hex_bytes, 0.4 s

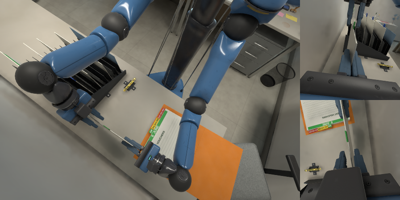R -139 494 112, 41 88 -24, -54 2 -84, 22. L -30 536 43, -83 18 53, 53 -2 84, 6. Base. Camera 760, 10 92 37, 99 -11 0

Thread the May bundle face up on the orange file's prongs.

7FE7FC9868097FD803C2C800800800800800800FF2800800800
